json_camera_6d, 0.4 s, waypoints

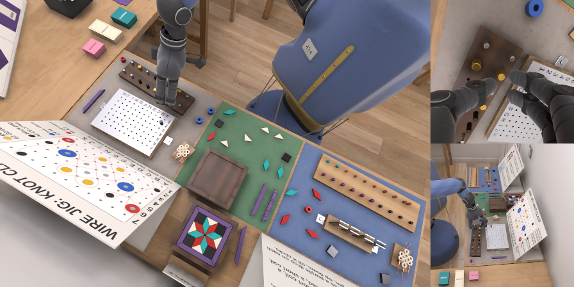R -141 -149 659, -23 49 84, -11 84 -53, 15, tips 0 -19 177, 15 18 178, -15 18 178. Base. Camera 634, 6 -34 -94
{"arm": {"position": [-0.141, -0.149, 0.659], "rotation": [0.966, 0.215, 0.144, -0.109, 0.844, -0.525], "gripper": 0.015, "thumb": [0.000, -0.019, 0.177], "index": [0.015, 0.018, 0.178], "middle": [-0.015, 0.018, 0.178]}, "base": [0.000, 0.000, 0.000]}

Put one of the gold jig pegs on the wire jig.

{"arm": {"position": [-0.142, -0.144, 0.672], "rotation": [0.967, 0.213, 0.140, -0.108, 0.842, -0.529], "gripper": 0.015, "thumb": [0.000, -0.020, 0.177], "index": [0.015, 0.019, 0.178], "middle": [-0.015, 0.018, 0.178]}, "base": [0.000, 0.000, 0.000]}
